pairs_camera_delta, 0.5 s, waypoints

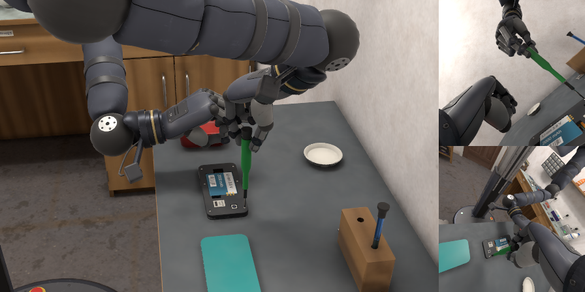R 43 -6 854, 1 79 62, -79 -37 49, 1, tips 13 38 124, 15 62 125, 7 45 62, -10 43 56, -21 40 52. L 40 -23 984, 85 29 44, -50 69 52, 0, tips 21 -44 81, 17 -48 124, 6 -44 74, -10 -40 66, -23 -38 60. Base. Camera 1489, -1 -83 -56

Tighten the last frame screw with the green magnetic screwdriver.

R: position x=+0 y=+2 z=+2 rotation rx=+0.2 ry=+9.0 rz=+6.0 grip=-1 thumb thumb_x=+3 thumb_y=+18 thumb_z=-7 index index_x=+3 index_y=-20 index_z=-7 middle middle_x=+0 middle_y=+0 middle_z=+1 ring ring_x=-1 ring_y=-1 ring_z=+0 little little_x=+1 little_y=+0 little_z=+0 | L: position x=+1 y=+0 z=+0 thumb thumb_x=+0 thumb_y=+0 thumb_z=+0 index index_x=+0 index_y=+0 index_z=+1 middle middle_x=+0 middle_y=+0 middle_z=+1 ring ring_x=+0 ring_y=+0 ring_z=+0 little little_x=+0 little_y=+0 little_z=+0 | base forward=+0 left=+0 turn_left=+0.0
